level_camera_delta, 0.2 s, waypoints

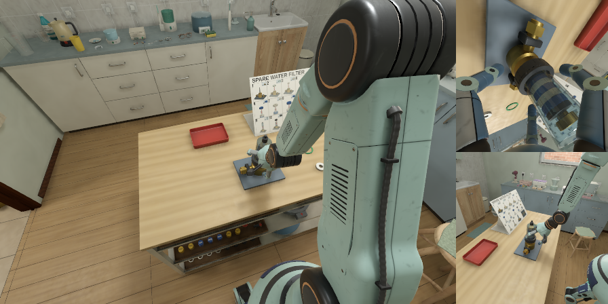R 146 633 476, -6 83 55, -10 -56 82, 102, tips 0 -59 147, 50 29 147, -51 30 147. Base. Camera 1553, 0 77 63, 100 0 0

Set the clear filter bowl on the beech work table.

R499469509473501495501t500500500i500500500m500500500 B500500500
